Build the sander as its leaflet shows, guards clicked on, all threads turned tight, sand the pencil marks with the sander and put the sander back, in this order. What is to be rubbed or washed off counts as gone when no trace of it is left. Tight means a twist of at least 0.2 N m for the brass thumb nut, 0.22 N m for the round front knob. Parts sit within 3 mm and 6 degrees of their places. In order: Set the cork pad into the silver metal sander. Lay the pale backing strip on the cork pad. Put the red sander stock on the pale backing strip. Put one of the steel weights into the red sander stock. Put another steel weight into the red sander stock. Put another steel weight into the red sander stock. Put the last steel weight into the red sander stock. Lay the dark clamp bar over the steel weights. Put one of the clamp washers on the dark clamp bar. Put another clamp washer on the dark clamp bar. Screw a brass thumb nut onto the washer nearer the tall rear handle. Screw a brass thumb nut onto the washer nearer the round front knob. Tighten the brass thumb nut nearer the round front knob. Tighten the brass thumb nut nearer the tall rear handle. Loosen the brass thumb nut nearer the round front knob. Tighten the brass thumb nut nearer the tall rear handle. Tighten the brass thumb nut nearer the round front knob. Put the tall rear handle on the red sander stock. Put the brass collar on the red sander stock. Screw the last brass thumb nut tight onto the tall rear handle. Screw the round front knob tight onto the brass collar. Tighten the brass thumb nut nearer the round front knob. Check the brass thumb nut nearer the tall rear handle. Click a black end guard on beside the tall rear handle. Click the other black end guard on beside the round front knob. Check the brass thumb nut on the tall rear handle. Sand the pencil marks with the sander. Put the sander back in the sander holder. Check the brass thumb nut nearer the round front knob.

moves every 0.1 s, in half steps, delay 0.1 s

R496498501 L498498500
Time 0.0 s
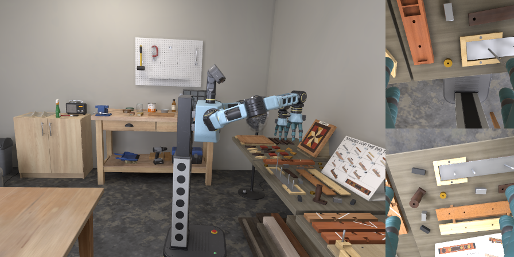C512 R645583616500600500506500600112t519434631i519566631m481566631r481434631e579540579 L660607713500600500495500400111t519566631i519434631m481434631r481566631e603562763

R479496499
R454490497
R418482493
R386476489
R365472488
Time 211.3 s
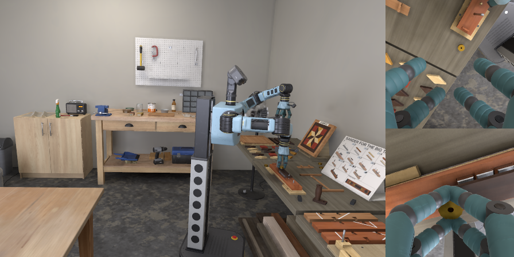C512 R652645666500600500460500408000t519497631i519504631m481505632r481498630e620567600 L660578709500600499416500445048t519532631i519468631m481487631r481512631e625548773

R498500499500640500500t499509495i500487493m500485492r500511494
R498500500500640500500t499509496
R498500500500642500500
R498500500500642500500
R498500500500642500500i500487494
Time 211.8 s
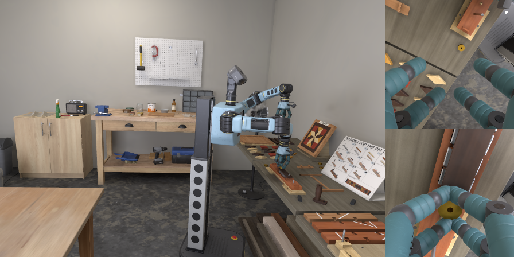C512 R652645666500600500402500481000t519497631i519504631m481505632r481498630e620567600 L660578709500600499416500445048t519532631i519468631m481487631r481512631e625548773

R498500500500642500500
R498500500500640500500
R498500500500640500500
R498500500500640500500
R498500500500642500500m500486493
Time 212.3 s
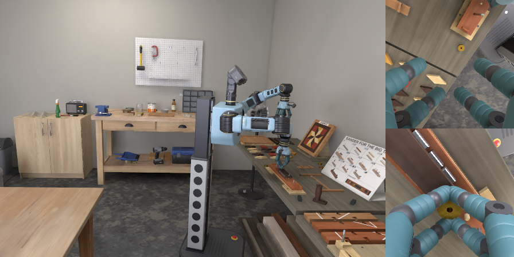C512 R652645666500600500428500570000t519496631i519503631m481504631r481498630e620566601 L660578709500600499416500445048t519532631i519468631m481487631r481512631e625548773

R498500499502642500500
R498500499502632500500t499503498i500496498m500496498r500503499
R498500499502594500500
Rt499510495i500487493m500486493r500512494
hold
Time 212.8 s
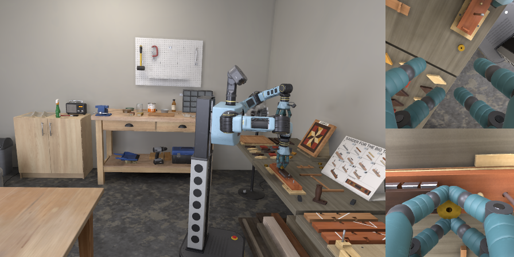C512 R652645666500600500505500600000t519495631i519504631m481504631r481498630e620565601 L660578709500600499416500445048t519532631i519468631m481487631r481512631e625548773

R498500499500506500500t500510496i500489494m500488494r500510495
Rt500509497i500490495m500489495r500509496
Rt500506498i500493497m500493497r500505498
Rt499511495i500486493m500487493r500511494
R498500499500492500500t499509496i500488494m500489494r500508495
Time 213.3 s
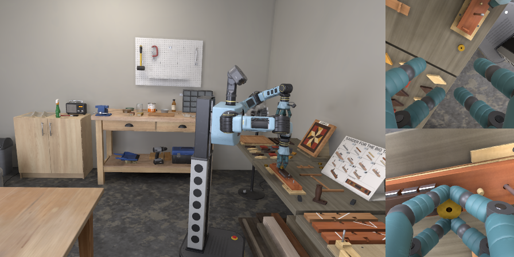C512 R652645666500600500510500599000t519495632i519506632m481504631r481498631e620565601 L660578709500600499416500445048t519532631i519468631m481487631r481512631e625548773

R498500499500478500500t499501498i500497497m500498497r500500498
R498500499500444500500t499493499i500506499m500507499r500491500
R498498499500404500500t499491499i500508499m500511500r500488501
R498498499500370500500t500492500m500512501r500487501
R498498499500352500500t500494500i500505500m500507501r500491501
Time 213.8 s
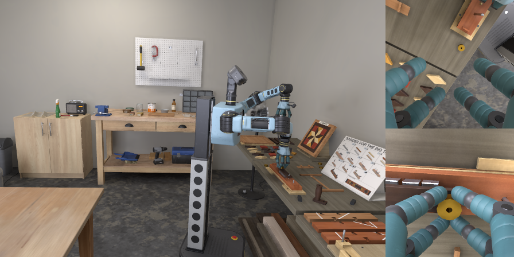C512 R652645666500600500468500595009t518487631i519512631m481512631r481488631e620566601 L660578709500600499416500445048t519532631i519468631m481487631r481512631e625548773

R498498499500344500500t500498500r500497500
R498498499500342500500
R498498499500340498500m500499500r500501500
R498498499502340500500
R498498499502340500500
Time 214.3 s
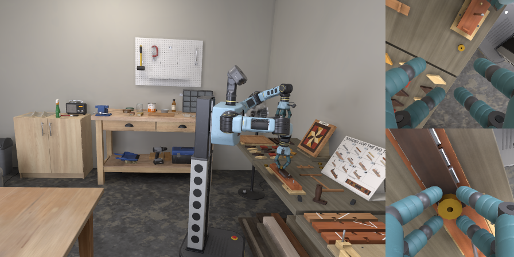C512 R652645666500600500401500517013t518485631i519514631m481514631r481485631e620567600 L660578709500600499416500445048t519532631i519468631m481487631r481512631e625548773

R498498499500340500500
R498500499500340498500
R498500499500340498500m500501500
R498498499500340500500
R498498499500340500500
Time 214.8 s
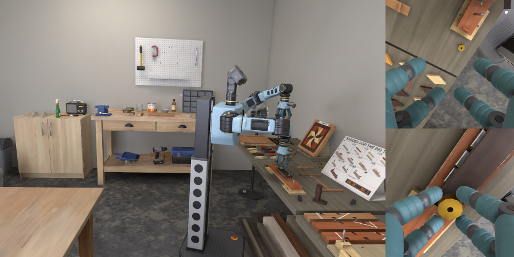C512 R652645666500600500440500420013t518485631i519514631m481515631r481485631e620568600 L660578709500600499416500445048t519532631i519468631m481487631r481512631e625548773

R498498499500340500500
R498498499502342500500
R498498499502342500500
R498498499502342500500
R498500499500340500500e501500504
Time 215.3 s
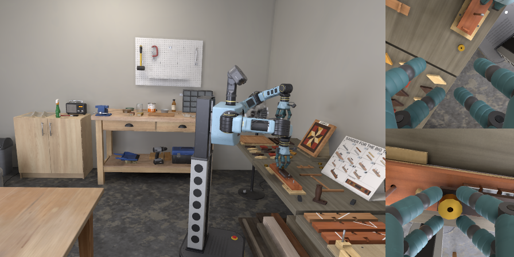C512 R652645666500600500543500410013t518485631i519514631m481515631r481485631e620569600 L660578709500600499416500445048t519532631i519468631m481487631r481512631e625548773

R498500499500340500500
R498500499500340500500
R498498499500340500500
R498498499502340500500
R498498499502340500500
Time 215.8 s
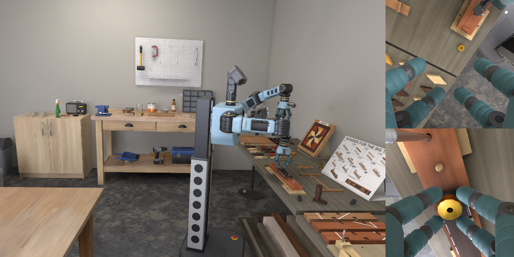C512 R652645666500600500600500497013t518485631i519514631m481515631r481485631e620569600 L660578709500600499416500445048t519532631i519468631m481487631r481512631e625548773

R498500499500340500500
R498500499500342500500
R498500499500372500500
R498498499500418500500
hold
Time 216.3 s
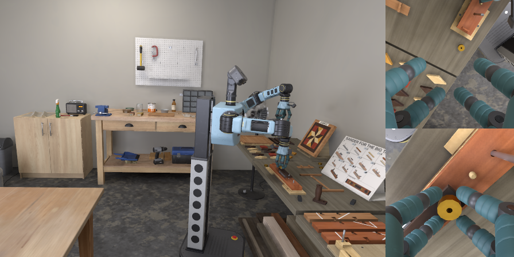C512 R652645666500600500560500580013t518485631i519514631m481515631r481485631e620570599 L660578709500600499416500445048t519532631i519468631m481487631r481512631e625548773

hold
hold
hold
R500500498500514500500t500504500i500496500m500495500r500504500
R500500498500532500500
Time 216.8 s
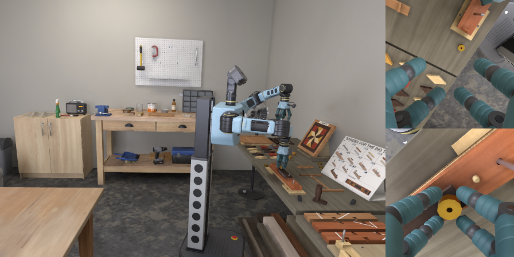C512 R652645666500600500556500583012t518486631i519514631m481514631r481486631e620570599 L660578709500600499416500445048t519532631i519468631m481487631r481513631e625548773

R498500499500572500500t500504500r500505500
R498498499500610500500t500504500i500496500m500495500r500505500e501494504
R498498499500640500500t500504500i500496500m500495500r500505500
R498498499500654500500t500504500i500496500r500505500
R498500500500658500500t500499500i500498500m500498500r500505500
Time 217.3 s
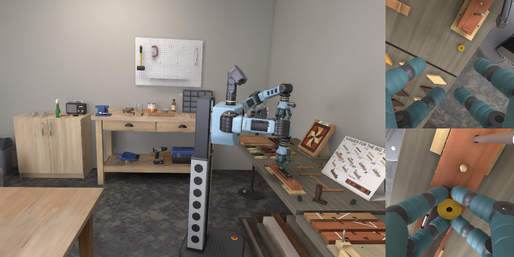C512 R652645666500600500597500526001t519491631i519508631m481508631r481492631e620569600 L660578709500600499416500445048t519532631i519468631m481487631r481513631e625548773

R498500500500660498500t500502499i500497499m500496498r500503499
R498500500500660498500t500505497i500493496m500491495r500507496
R498498500500660500500t500509496i500488494m500486493r500512493
R498498500500658500500
R498498500500660500500
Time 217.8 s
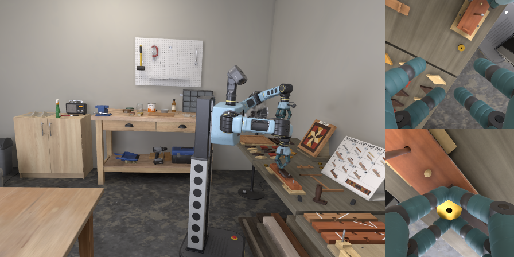C512 R652645666500600500568500427000t519493630i519505629m481507630r481495630e620569600 L660578709500600499416500445048t519532631i519468631m481487631r481512631e625548773

R498498500500660500500r500511495
R498498500500660498500e500490502
R498498500500660498500
R498498500500660500500
R498496499500660500500
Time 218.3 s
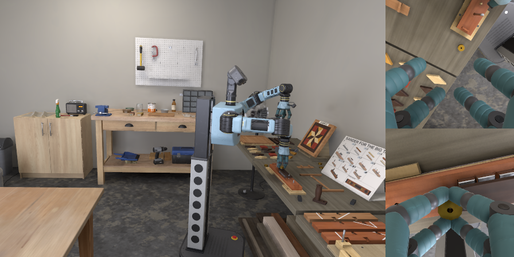C512 R652645666500600500466500406000t519494630i519505629m481507631r481495630e620568600 L660578709500600499416500445048t519532631i519468631m481487631r481512631e625548773

R500496498500660500500
R498498499500660500500
R498498500500660500500
R498498500500660500500
R498498500500658500500
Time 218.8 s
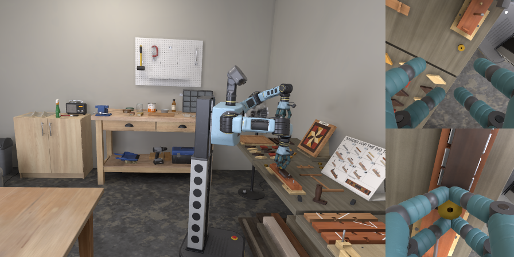C512 R652645666500600500401500487000t519494630i519505629m481507631r481495630e620567600 L660578709500600499416500445048t519532631i519468631m481487631r481512631e625548773

R498498499500658500500
R498498499500660500500
R498498500500660500500
R498498500500660500500
R498498500500660500500
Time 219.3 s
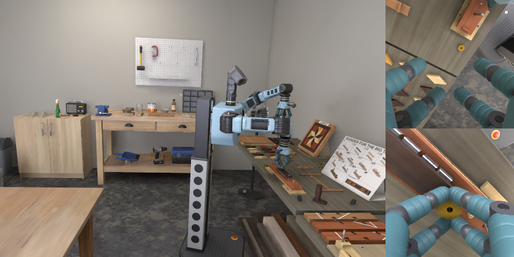C512 R652645666500600500443500582000t519493630i519505629m481507630r481495630e620567601 L660578709500600499416500445048t519532631i519468631m481487631r481512631e625548773

R498498499500652500500e502492508
R500496498500612500500
hold
hold
hold
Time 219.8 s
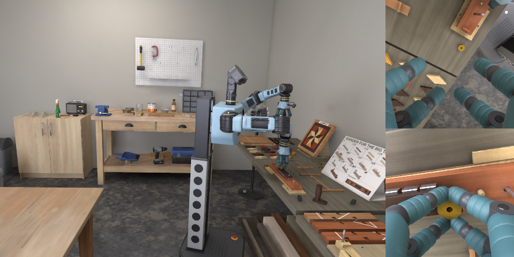C512 R652645666500600500509500600000t519493630i519505629m481507630r481495630e620565601 L660578709500600499416500445048t519532631i519468631m481487631r481513631e625548773

R498498500
hold
hold
R498498499500486500500t500502499i500497499m500495498r500503498
R498498499500468500500t500498501i500503501m500502500r500497500
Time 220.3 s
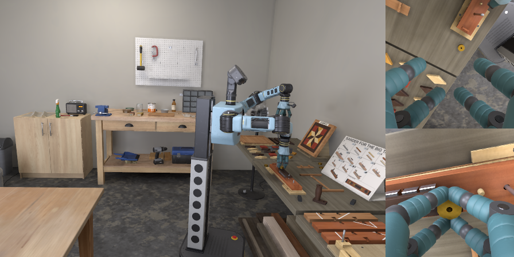C512 R652645666500600500509500600000t519493630i519505629m481507630r481495630e620565601 L660578709500600499416500445048t519532631i519468631m481487631r481513631e625548773

R498498499500428500500t500493501i500509501m500508500r500491500
R498498499500390500500t500493501r500492501
R498498499500360500500i500507501
R498498499500346500500
R498498499500342500500
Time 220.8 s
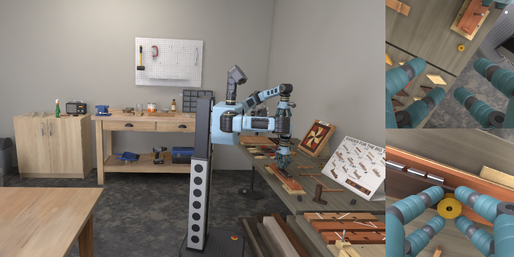C512 R652645666500600500442500581012t519486631i519514631m481514631r481486631e620566601 L660578709500600499416500445048t519532631i519468631m481487631r481513631e625548773

R498498499500340500500r500499500
R498500499500340500500m500500501
R498500499500340500500
R498500499500340500500
R498498499502342500500
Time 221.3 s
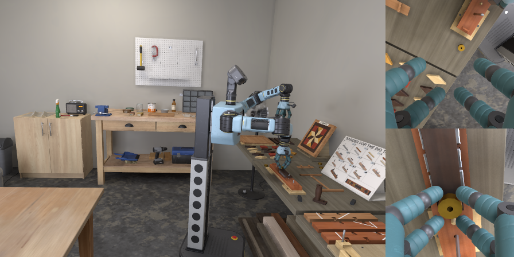C512 R652645666500600500401500486012t519486631i519514631m481514631r481486631e620568600 L660578709500600499416500445048t519532631i519468631m481487631r481512631e625548773

R498498499502342500500
R498498499502340500500
R498498499500340498500
R498498499500340498500
R498498499500340498500
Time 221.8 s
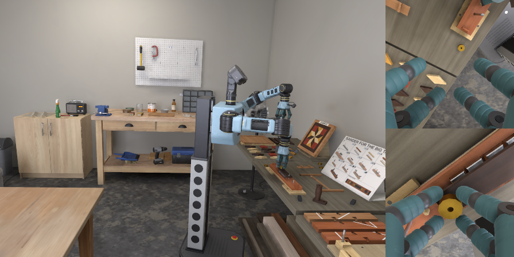C512 R652645666500600500467500406012t519486631i519514631m481514631r481485631e620569600 L660578709500600499416500445048t519532631i519468631m481487631r481512631e625548773

R498500499500340500500
R498500499500340500500
R498500499500342500500
R498498499502342500500
R498498499502342500500
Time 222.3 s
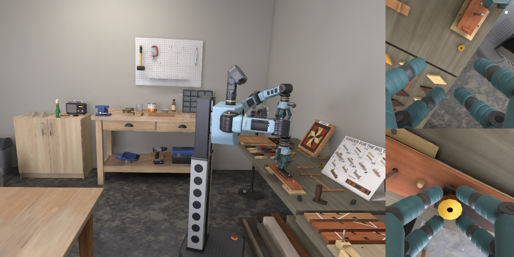C512 R652645666500600500568500427012t519486631i519514631m481514631r481485631e620569600 L660578709500600499416500445048t519532631i519468631m481487631r481513631e625548773

R498498499500340500500
R498498499500340500500
R498498499500340500500
R498498499500340500500
R498500499500340500500
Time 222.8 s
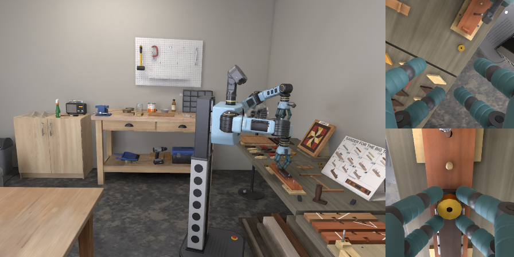C512 R652645666500600500596500527012t519486631i519514631m481514631r481485631e620570599 L660578709500600499416500445048t519532631i519468631m481487631r481512631e625548773

R498500499500348500500
R498500499500390500500
R498498499500436500500
hold
hold
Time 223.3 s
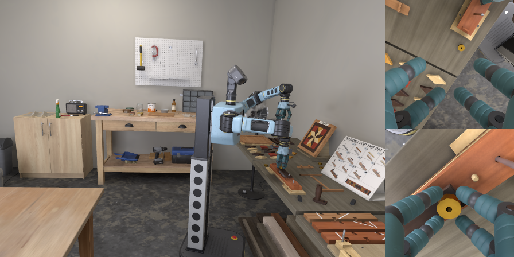C512 R652645666500600500556500583012t519486631i519514631m481514631r481485631e620570599 L660578709500600499416500445048t519532631i519468631m481487631r481513631e625548773

hold
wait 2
R498500499500514500500t500505500i500495500m500494500r500506500
R498500499500534500500
R498500499500574500500t500505500i500495500m500494500
R498500499500612500500t500505500i500495500m500494500r500506500e500496502
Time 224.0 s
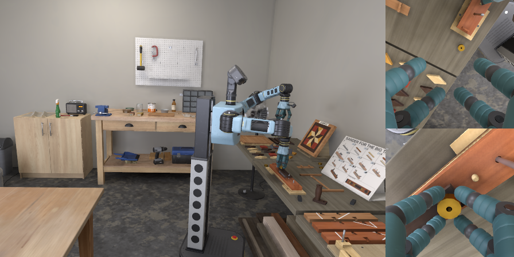C512 R652645666500600500563500578005t519490631i519511631m481510632r481490631e620570600 L660578709500600499416500445048t519532631i519468631m481487631r481513631e625548773

R498500499500640500500t500505500i500495500m500495500r500506500
R498500499500652500500t500505500i500495500
R498498500500656500500t500503498i500496498m500494497r500504498
R498500500500658500500t500505496i500492495m500489494r500508495
R498500500500660500500t500507495i500488493m500485492r500512493
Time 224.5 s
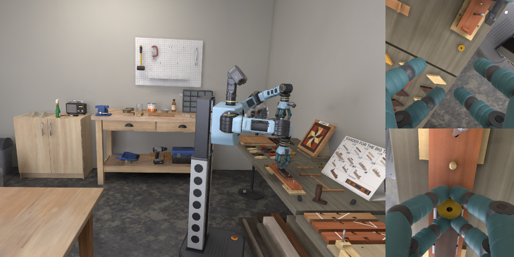C512 R652645666500600500600500494000t519493631i519507631m481507632r481494632e620569600 L660578709500600499416500445048t519532631i519468631m481487631r481513631e625548773

R498498499500660498500m500486493
R498498500500660498500t500508497i500489495m500486493r500512494
R498498500500660498500
R498498500500660500500e501492504
R498498500502660500500
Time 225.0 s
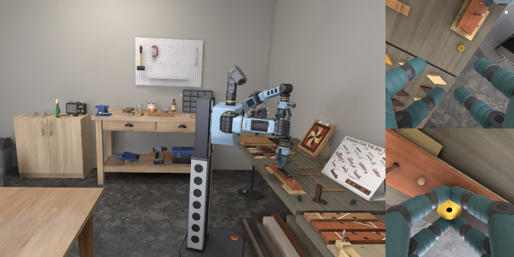C512 R652645666500600500541500409000t519494630i519506630m481506631r481495631e620569600 L660578709500600499416500445048t519532631i519468631m481487631r481513631e625548773

R498498500500660500500
R498498500500660500500
R498498500500660500500t499507497
R498498499500660500500
R498498499500660500500
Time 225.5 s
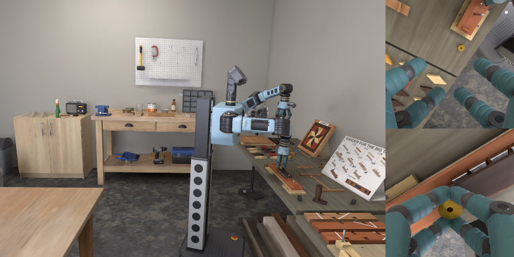C512 R652645666500600500437500422000t519494630i519506630m481506631r481495630e620568600 L660578709500600499416500445048t519532631i519468631m481487631r481512631e625548773

R498498499500660500500
R498498500500660500500
R498498500500660500500
R498498500500660500500
R498498500500660500500
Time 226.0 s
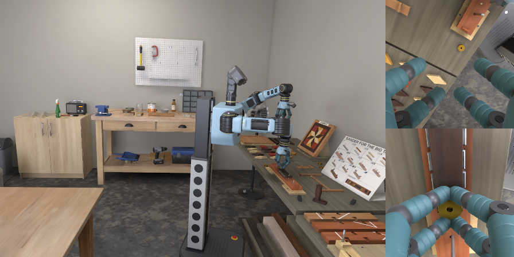C512 R652645666500600500402500520000t519494630i519506630m481506631r481495630e620567600 L660578709500600499416500445048t519532631i519468631m481487631r481512631e625548773

R498498500500660500500
R498498500500660500500
R500498500500660500500
R500498498500652500500
R500498498500610500500
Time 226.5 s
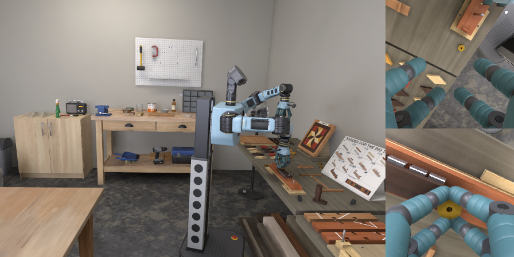C512 R652645666500600500472500596000t519494630i519506630m481506631r481495630e620567601 L660578709500600499416500445048t519532631i519468631m481487631r481513631e625548773

R498498499500564500500
hold
hold
Rt500505498i500493497m500490496r500508497
hold
